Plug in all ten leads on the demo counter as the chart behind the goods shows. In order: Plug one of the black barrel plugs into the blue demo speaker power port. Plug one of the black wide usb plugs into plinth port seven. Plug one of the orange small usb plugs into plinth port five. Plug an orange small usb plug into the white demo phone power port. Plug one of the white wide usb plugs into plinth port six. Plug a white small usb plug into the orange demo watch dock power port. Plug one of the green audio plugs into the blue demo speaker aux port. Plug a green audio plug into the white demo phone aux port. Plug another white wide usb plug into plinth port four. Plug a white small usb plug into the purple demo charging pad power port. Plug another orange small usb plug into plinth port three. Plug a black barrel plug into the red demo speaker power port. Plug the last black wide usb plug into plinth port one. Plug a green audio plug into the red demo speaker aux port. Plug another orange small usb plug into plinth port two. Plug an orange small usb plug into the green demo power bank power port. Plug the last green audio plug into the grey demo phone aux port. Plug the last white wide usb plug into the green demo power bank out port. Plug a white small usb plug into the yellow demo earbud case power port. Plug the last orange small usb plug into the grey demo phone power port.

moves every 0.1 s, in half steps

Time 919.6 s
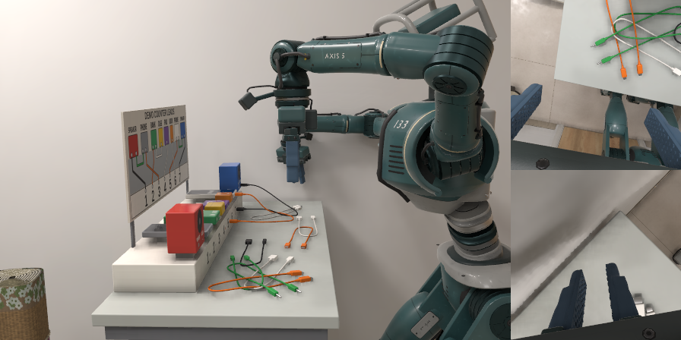C508 R536577718518596522578500438023e601528706 L516537499499600500509500600110e575489452

B505521500
B507527500
B507531501
B507532501
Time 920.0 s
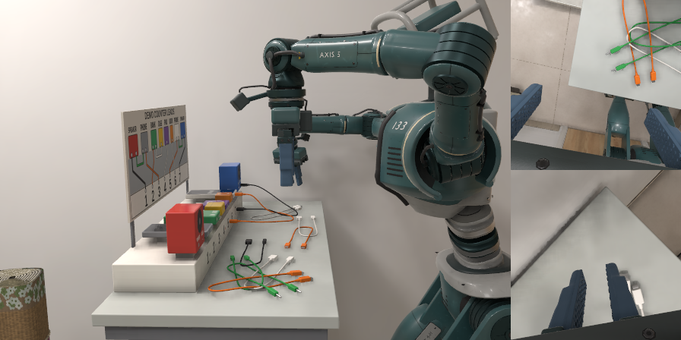C508 R532577707518596522578500438023e597528695 L513537488499600500509500600110e571489442

B507531500
B507529500
B506525500
B504518500
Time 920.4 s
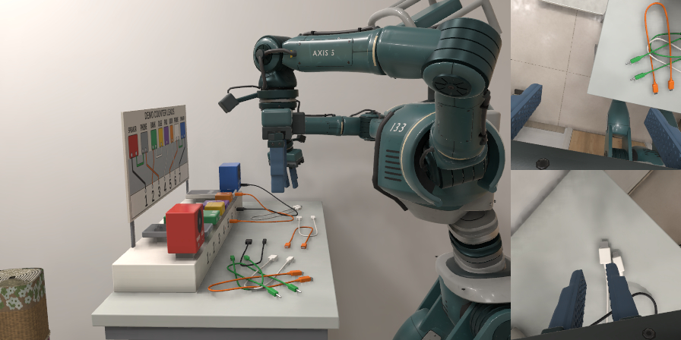C508 R527577694518596522579500438023e592528682 L508537475499600500509500600110e567489429

B502511500
hold
hold
R501502503500500500504 B500500500
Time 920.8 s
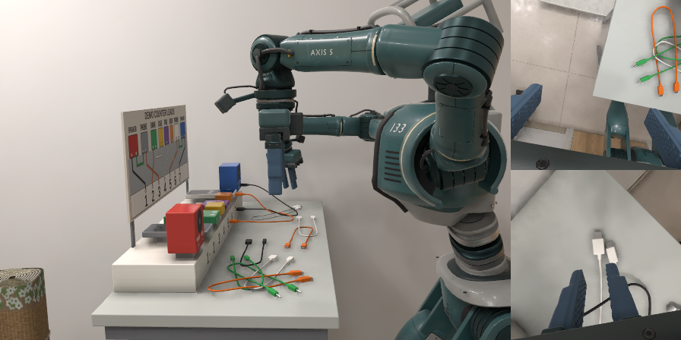C508 R527577691518596522579500438023e592528680 L508537473499600500509500600110e566489426

R510512510497504501500
R520522518495508504500
R534538530493514508500
R540550535491516509500
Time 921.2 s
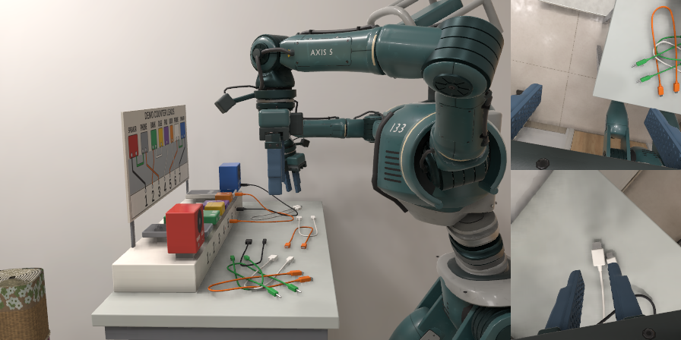C508 R531582695516597518575500433027e597530680 L508537473499600500509500600110e566489426

R532556529492512507500
R520554518495508504500
R507542508
R502526501
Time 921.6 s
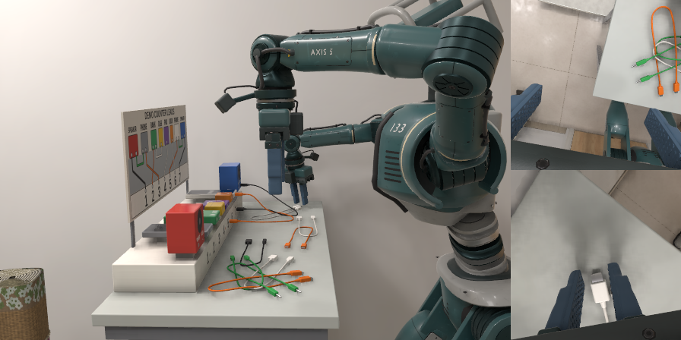C508 R536593700514598513570500428027e602531680 L508537473499600500509500600110e566489426

R493512492
R487504486
R484502484
R485500485
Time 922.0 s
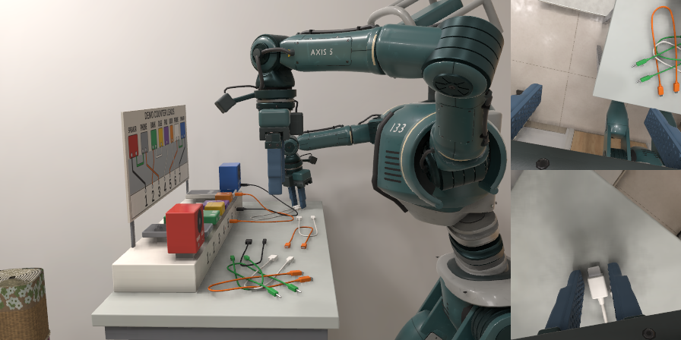C508 R534595697514598513570500428027e600531680 L508537473499600500509500600110e566489426

R488500489
R490500493
hold
R498500499
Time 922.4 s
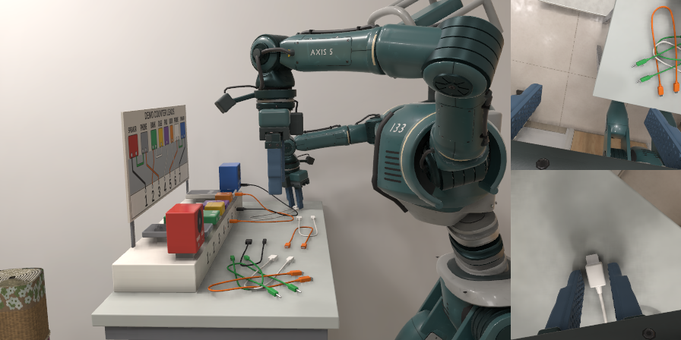C508 R531595696514598513570500428027e598531680 L508537473499600500509500600110e566489426

hold
hold
R500500500500500500473
hold
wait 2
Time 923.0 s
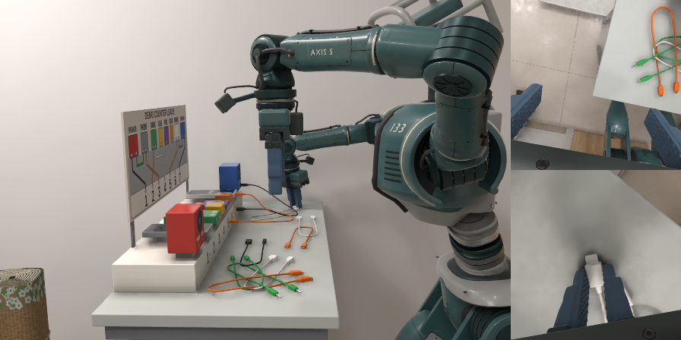C508 R531595695514598513570500428016e598531680 L508537473499600500509500600110e566489426

hold
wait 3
R501486498
R503470495500496500500
R513464468500480500500
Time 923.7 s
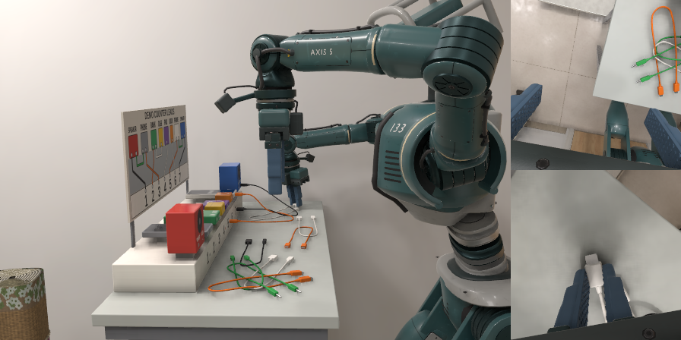C508 R532592695513598513571500429016e599531680 L508537473499600500509500600110e566489426

R524466440500464500500
R521470423500452500500
R509476416500446500500
R496480416500442500500
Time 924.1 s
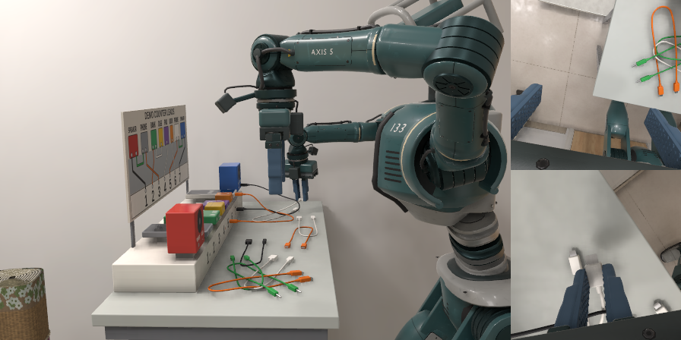C508 R535585679507598518590501457016e605531679 L508537473499600500509500600110e566489426

R484482421499440497500
R474484431499440497500
R464486441498442499500
R457488449497442501500
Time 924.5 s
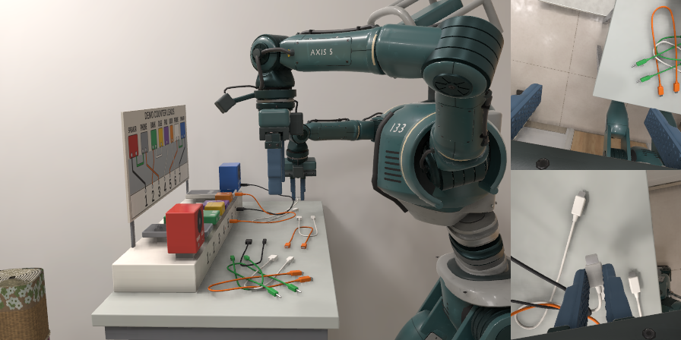C508 R530581664500598520600500501016e600530680 L508537473499600500509500600110e566489426

R453488456500442500500
R448490465500440500500
R445490468500442500500e459484496 Le500500500
R444490469499442502500
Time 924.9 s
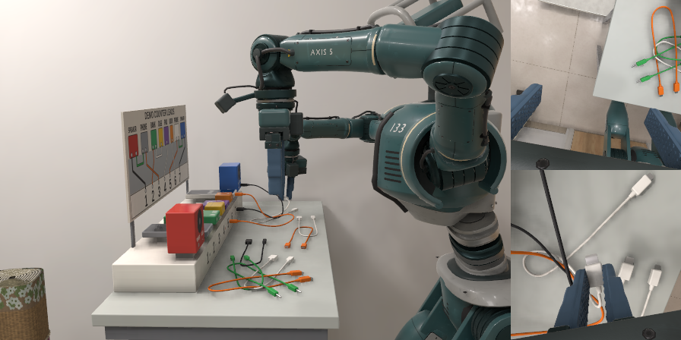C508 R519579656491598518590500544016e590528679 L508537473499600500509500600110e566489426

R443490471499442502500
R446494470500442500500
R445492472500440500500
R444492474500440500500
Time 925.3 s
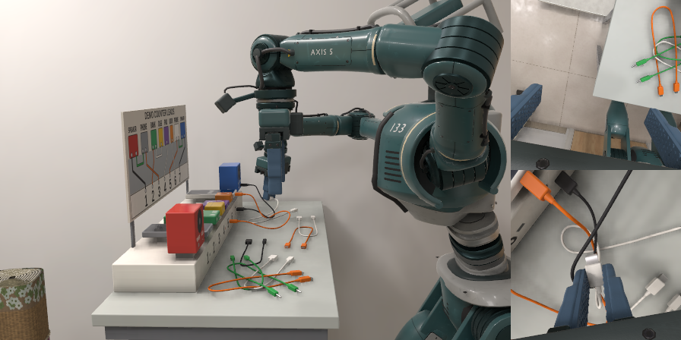C508 R506577650484598512561500579016e581526678 L508537473499600500509500600110e566489426

R443494476500442500500
R440504481499442502500e458492486
R440516485499444502500e460490485
R450540491499458502500e462504486
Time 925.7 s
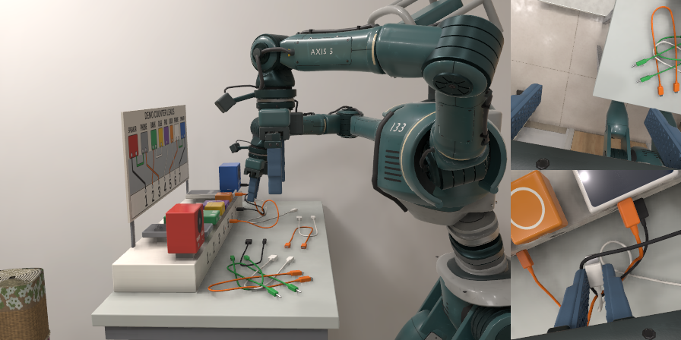C508 R493578646481598504522501598016e572524675 L508537473499600500509500600110e566489426

R463556496500474500500e473514490
R479550500500488500500
R491532500499496502500
R496516498
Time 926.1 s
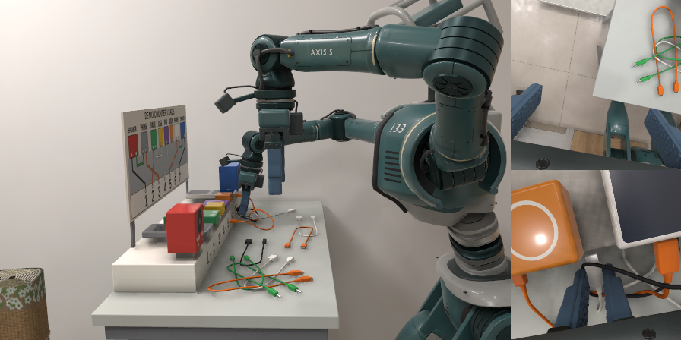C508 R488588646480598501510501599016e568527673 L508537473499600500509500600110e566489426

hold
hold
hold
R498500499
R495500497501498498500
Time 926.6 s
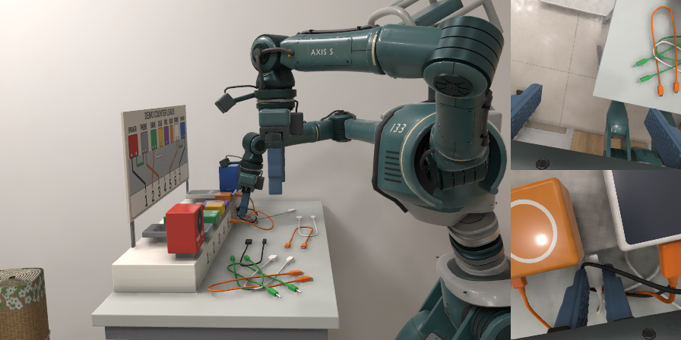C508 R487588646480598501510501600016e567527673 L508537473499600500509500600110e566489426

R490502497
R489502499
R488500500
R488500500
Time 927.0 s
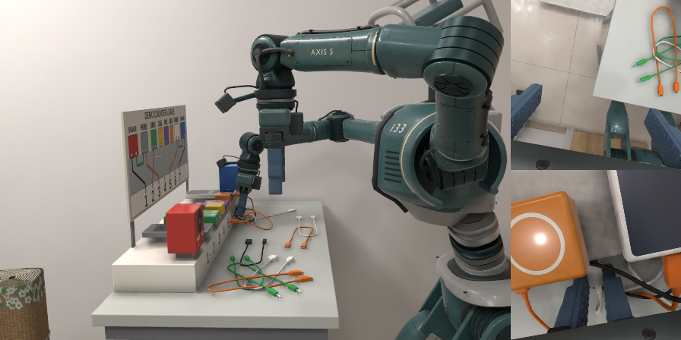C508 R486588645481598501509501600016e565527672 L508537473499600500509500600110e566489426

R487502500
R486502501501500503500
R484502500
R481502501
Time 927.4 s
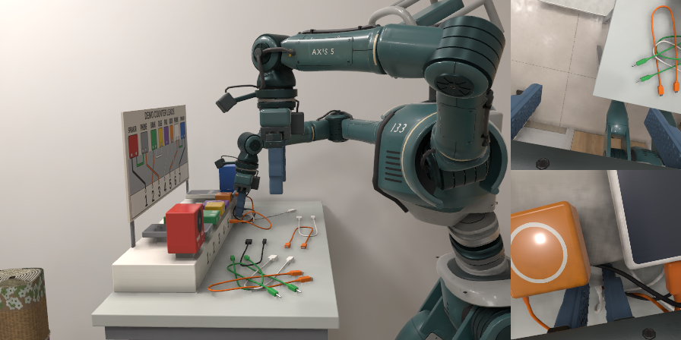C508 R485588645481598501509500600016e564527672 L508537473499600500509500600110e566489426

R478502502
R477502501
R497502501500500500500
R498502499500500504500
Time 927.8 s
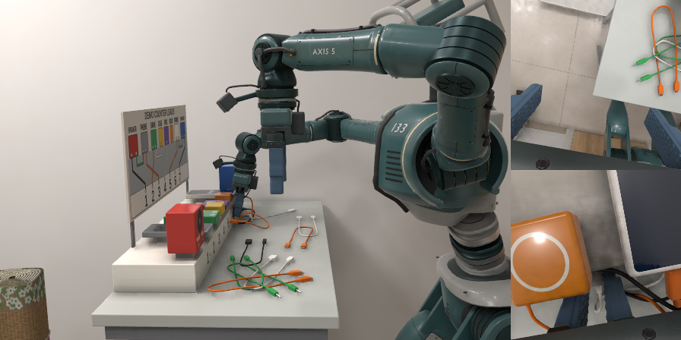C508 R484588646482598501509500600016e563527671 L508537473499600500509500600110e566489426

hold
hold
hold
hold
R498502499
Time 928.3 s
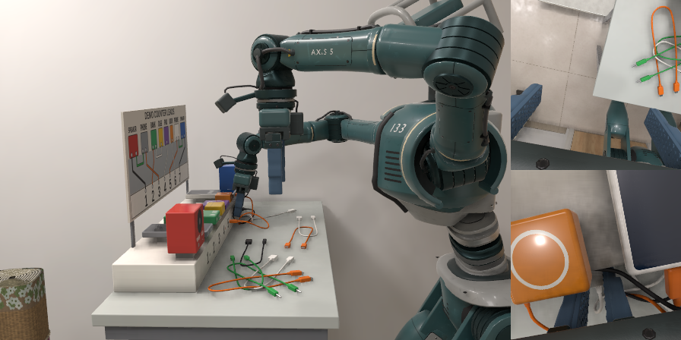C508 R484588646480598502509500600016e564527672 L508537473499600500509500600110e566489426

R501502498
hold
hold
R501502498500500500515
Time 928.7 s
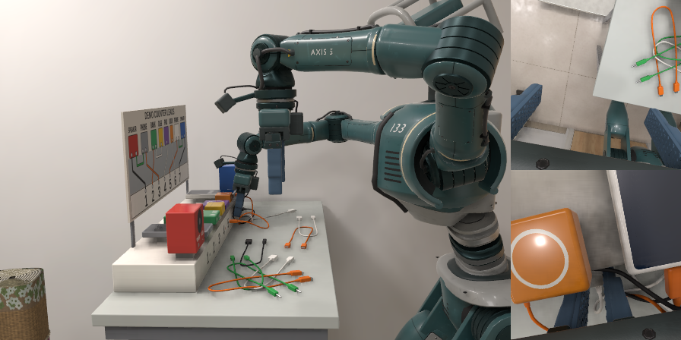C508 R484588646480598502509500600016e564527672 L508537473499600500509500600110e566489426

R501502498500500500509
R500500500
hold
hold
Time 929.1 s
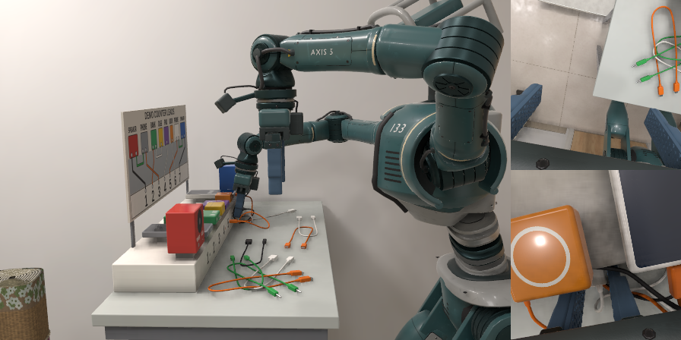C508 R484589645480598502509500600024e564527672 L508537473499600500509500600110e566489426

R502490501
R504478500
R510460499
R516444500498502499500
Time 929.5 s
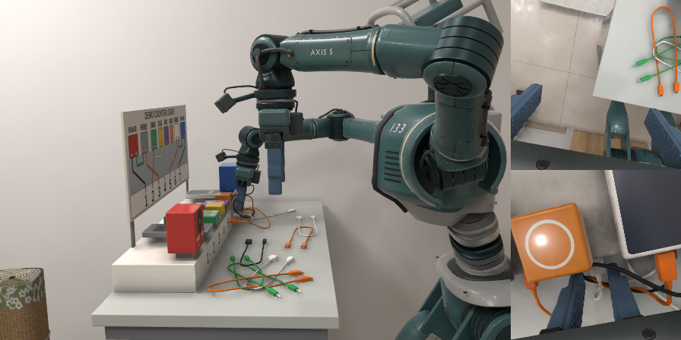C508 R486582645480598502509500600025e565526672 L508537473499600500509500600110e566489426

R530430507499516497500
R545428513500532496500
R554448522499550493500
R558472532498566492500
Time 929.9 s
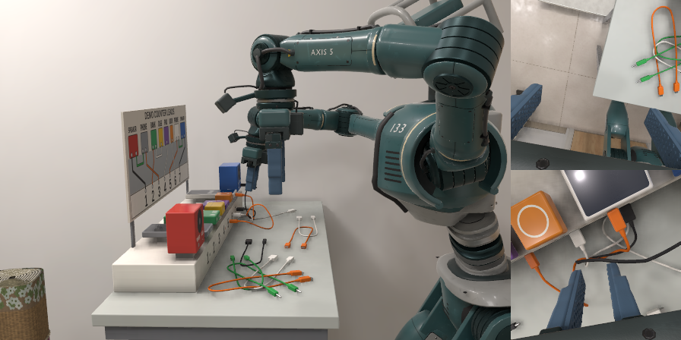C508 R496569649484599506538501593025e572523675 L508537473499600500509500600110e566489426

R558490536497574494500e541496513
R553496536497574494500
R548498537494574494500
R543502539496574495500
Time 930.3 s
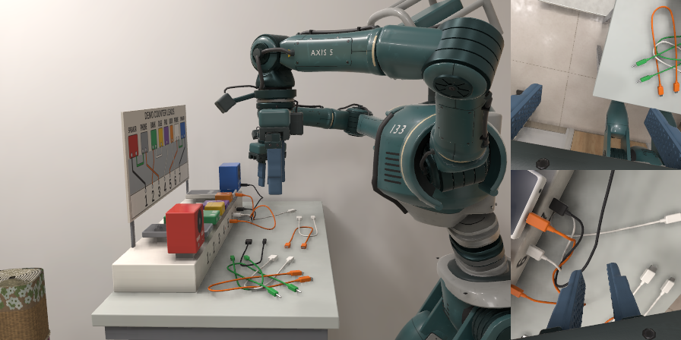C508 R507568657493599508582501558025e580523677 L508537473499600500509500600110e566489426

R539506542496574495500
R534506541496574498500
R533508543496574500500
R532508542496572500500
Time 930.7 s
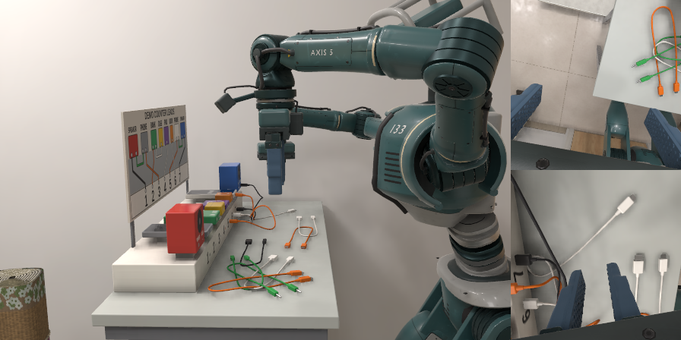C508 R515570666499600507600501505025e587526679 L508537473499600500509500600110e566489426

R532508542496572498500
R532508542497574501500
R532508542497574501500
R532506542497572501500
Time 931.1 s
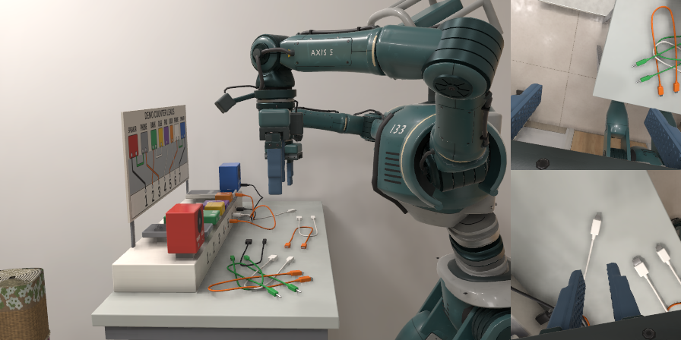C508 R522571675502600504587500451025e594528680 L508537473499600500509500600110e566489426

R527506538496566503500
R524506531498556504500
R515504522499540502500
R508502514500524500500
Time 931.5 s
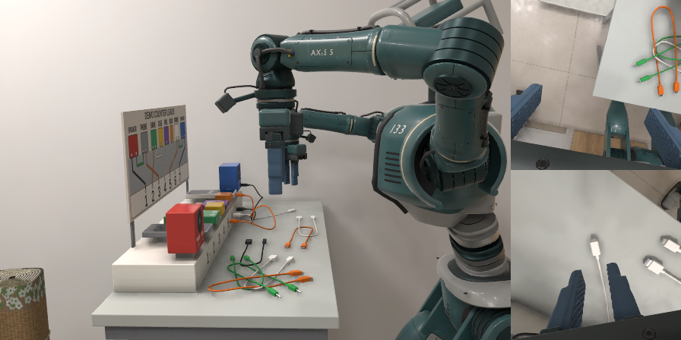C508 R527572681501600501563500423025e599530680 L508537473499600500509500600110e566489426

R503502506500510500500
hold
R500500500500500500500
hold
R500502500500500500497e500488500 Le499492497
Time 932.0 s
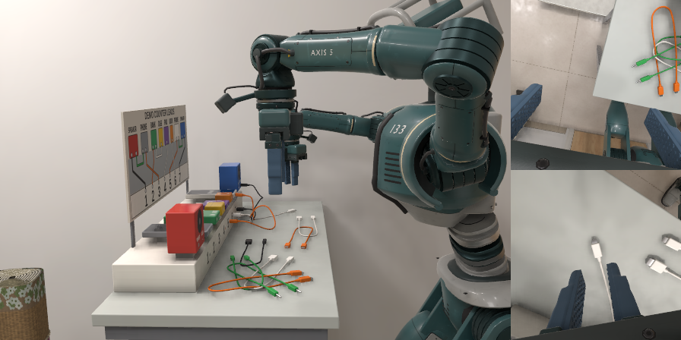C508 R527573682501600501561500421025e600530680 L508537473499600500509500600110e566489426

R501514498502498496500
R499528497507498492500
R497546496511498488500
R496558498512496486500
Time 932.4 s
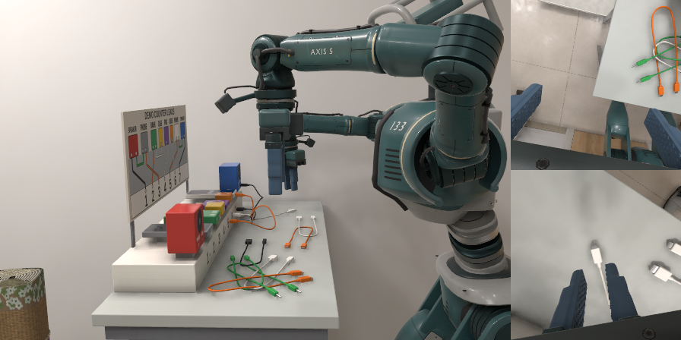C508 R527579681507600506562500421022e597529680 L508537473499600500509500600110e566488426

R497560496509496487500
R499558497507498490500
R498548499506498494500
R500538500
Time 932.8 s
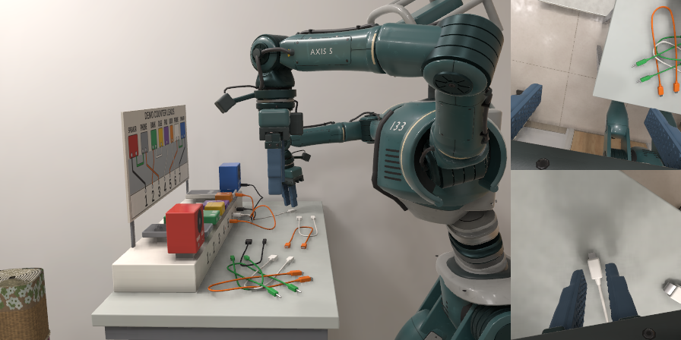C508 R526591681515598512564500423022e592529680 L508537473499600500509500600110e566488426

R500524500
R500514500
R498506499
R500502500
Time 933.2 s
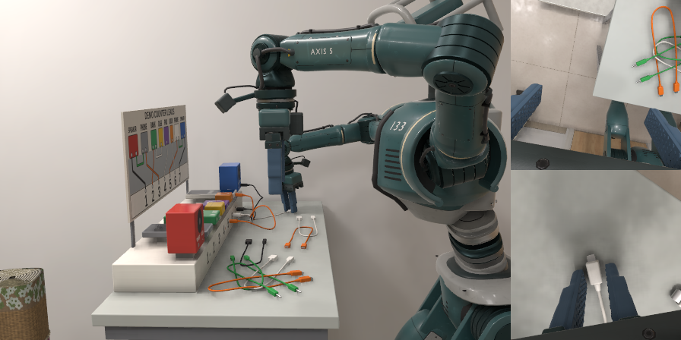C508 R526595681515598512564500423022e592530680 L508537473499600500509500600110e566488426

hold
hold
R500500500500500500478
hold
hold
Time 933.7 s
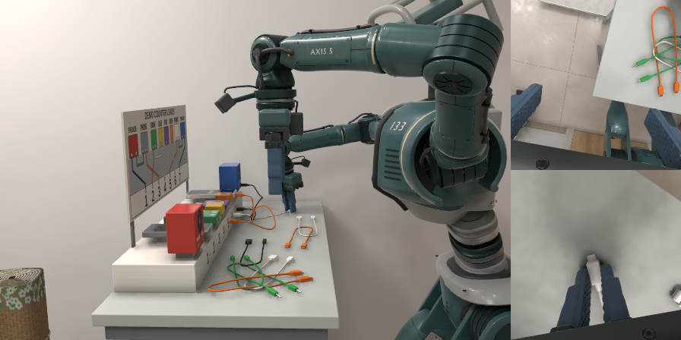C508 R526595681515598512564500423012e592530680 L508537473499600500509500600110e566488426

hold
hold
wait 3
R500484500
R501468498500496500500
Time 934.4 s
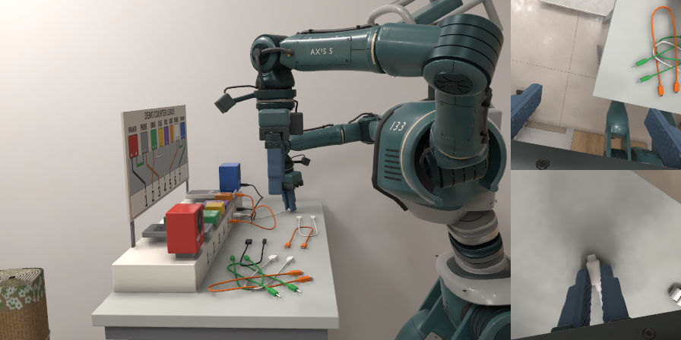C508 R526592681515598512564500423012e592530680 L508537473499600500509500600110e566488426

R501454485500478500500
R505450471500456500500
R505454462501444498500
R504460459501440498500
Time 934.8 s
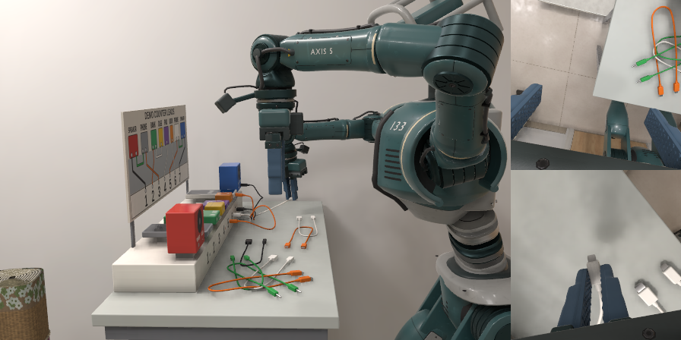C508 R527582674510598517586500449012e595529680 L508537473499600500509500600110e566488426

R498466458498438499500
R492470457498438499500
R485476456500438500500
R481480455500438500500
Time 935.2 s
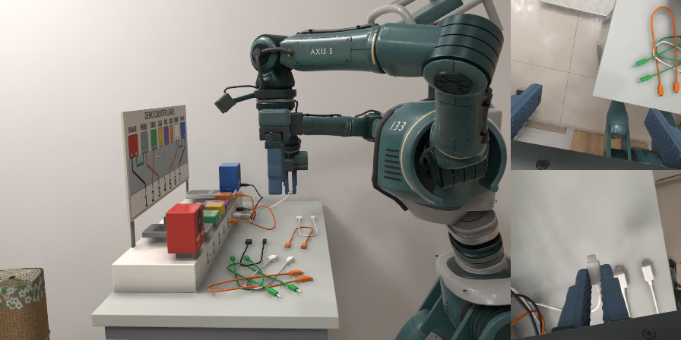C508 R525576665501598520600500495012e595528680 L508537473499600500509500600110e566488426

R476482455500438500500
R472486455500438500500
R468488455498438499500e475488496
R468488455498438499500e475486496
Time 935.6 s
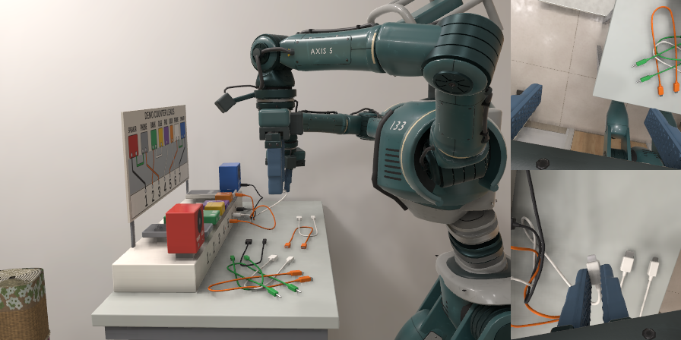C508 R518573655492598518591500541012e590527679 L508537473499600500509500600110e566488426

R465490456500438500500
R458494459500438500500
R449496463499438502500
R443498467499440502500
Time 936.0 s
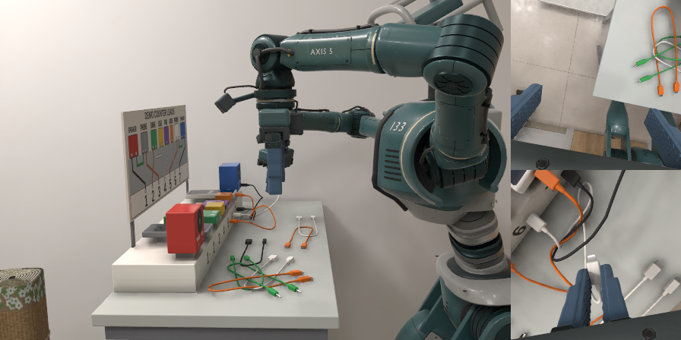C508 R508571646484598512562501578012e582525678 L508537473499600500509500600110e566489426

R434504471500438500500
R426508473500438500500
R426510480499444502500e447494480
R435510485499452502500e453494481
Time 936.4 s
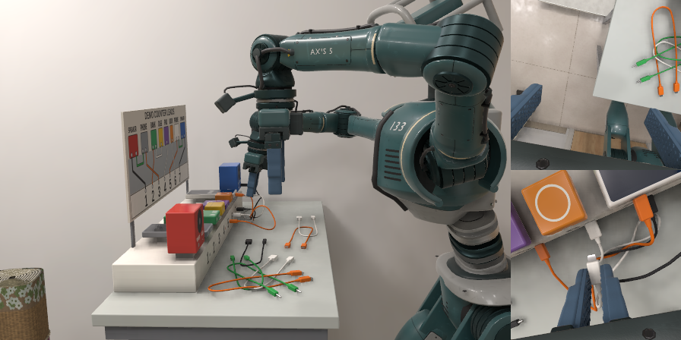C508 R492573641480598504523501597012e571524674 L508537473499600500509500600110e566488426

R453506490499466502500e469494486
R471504495500480500500e482496490
R487500500502492501500e493500496
Re500498500
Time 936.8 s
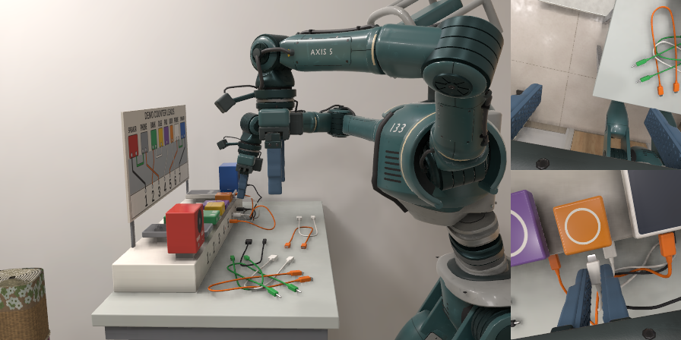C508 R487574640479598501509501600012e565523672 L508537473499600500509500600110e566489426

hold
R500500500
hold
R496500500498500499500
R493500501
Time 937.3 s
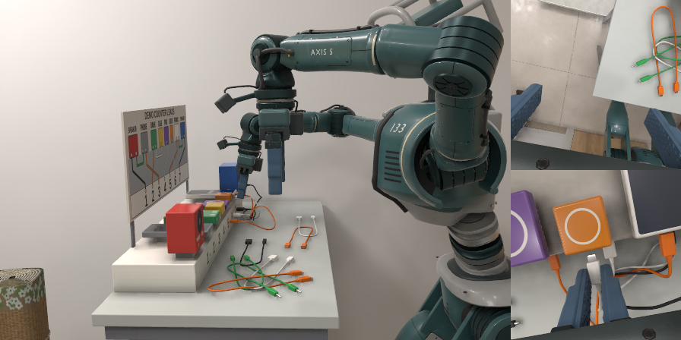C508 R487574640480598501510501600012e565523672 L508537473499600500509500600110e566489426

R491500500
R488500500
R487500502
R487500502
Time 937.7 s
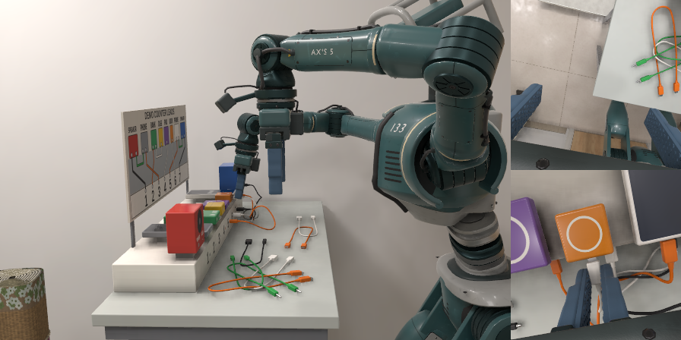C508 R485574640481598501510501600012e563523671 L508537473499600500509500600110e566489426

R484500500
R481500501
R478500502
R480500503
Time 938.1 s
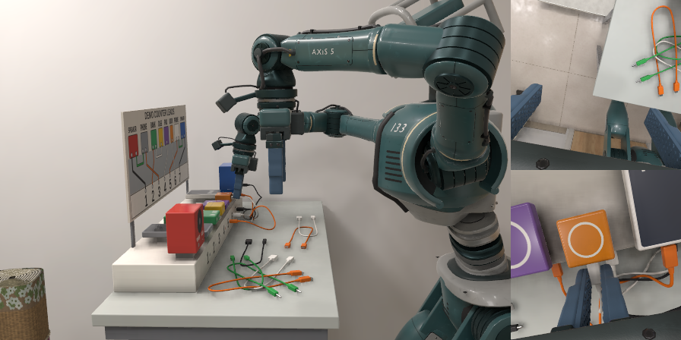C508 R484574641482598501510501600012e562523670 L508537473499600500509500600110e566489426

R497500501501500503500
hold
hold
hold
